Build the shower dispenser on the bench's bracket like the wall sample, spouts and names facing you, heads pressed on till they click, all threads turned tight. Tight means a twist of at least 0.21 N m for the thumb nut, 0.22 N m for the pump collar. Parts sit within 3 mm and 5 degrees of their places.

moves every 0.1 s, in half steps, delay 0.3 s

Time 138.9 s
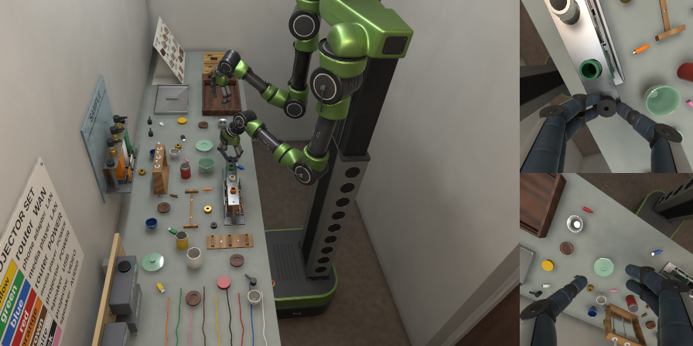C544 R467756636499600500567500425053t500464645i512535647m488535646e555739606 L484787564505600499402505518024t500523644i512483646m488482646e560738502

L501498498498352504500i500498500m500498500
L501496498498360504500t500499501i500503500m500503500
L501496498497396501500i500499500m500500501
L503498499497448501500t500495499i500506498m500506498
L503500499498516499500t500484494i500514495m500515494
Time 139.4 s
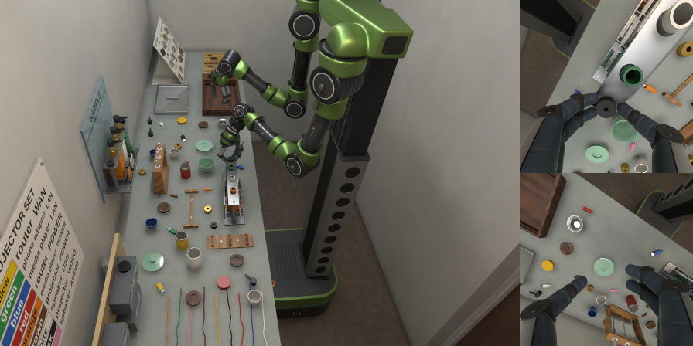C544 R467756636499600500567500425053t500464645i512535647m488535646e555739606 L484787564503600504430505428026t500523644i512481646m488481646e552737511

L503500499500574500500t500473487i500524491m500524490
L503498499501612498500t500473486i500524490m500523490
L503498499500632500500t500473486
L503498499500638500500m500522490
L503498499501640503500
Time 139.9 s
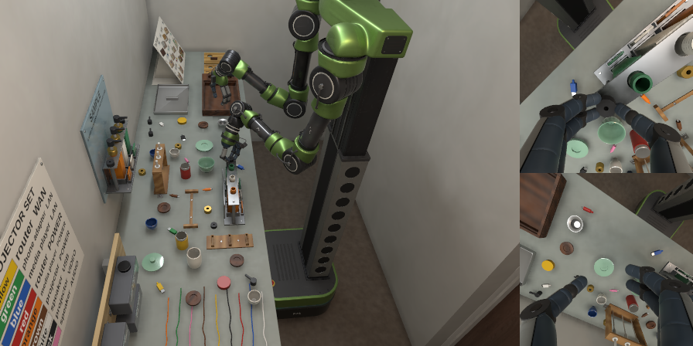C544 R467756636499600500567500425053t500464645i512535647m488535646e555739606 L484787565504600502420505440017t500519643i512485645m488485645e553737510

L504498497501640503500
L503498499503634504500t500479491i500517493m500517493
L501498498503598504500t500493497i500506498m500506498
L501496498503550504500t500501500i500499500m500499500
L501496498502482501500t500502500i500498500m500498500
